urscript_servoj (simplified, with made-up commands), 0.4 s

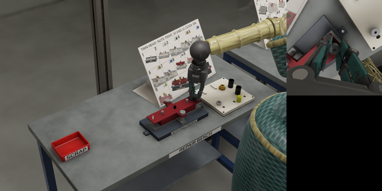R joints 113 55 68 123 -80 -81 -52, 609 -216 93, 0 0 -100, -89 -45 0, 20. Torso joints 611. Base. Camera -318 967 1211, 59 -54 -60, -68 -73 0
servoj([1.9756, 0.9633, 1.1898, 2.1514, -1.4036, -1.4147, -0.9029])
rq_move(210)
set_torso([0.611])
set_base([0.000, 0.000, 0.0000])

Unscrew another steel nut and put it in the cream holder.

servoj([1.9521, 0.9690, 1.2252, 2.1514, -1.4137, -1.4438, -1.7255])
rq_move(255)
set_base([0.000, 0.000, 0.0003])
